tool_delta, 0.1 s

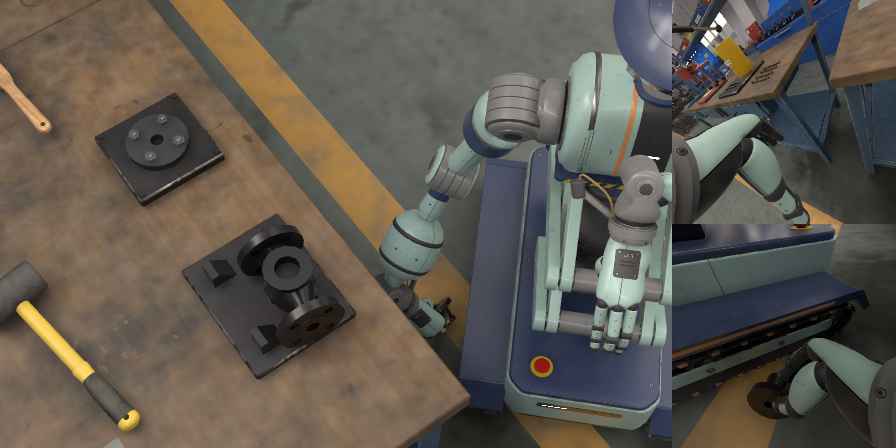R 149 2234 1053, 23 82 52, 61 30 -74, 8, tips 15 30 124, 24 53 125, 6 53 126, -10 40 66. L 335 1412 668, 0 100 0, 17 0 98, 96, tips 15 12 123, 21 -106 124, 4 -106 125, -13 -107 122. Camera 2290, -3 86 50, 100 4 0

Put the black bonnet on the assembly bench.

R503492488500500500492t503531488i496487494m498484491r500500498
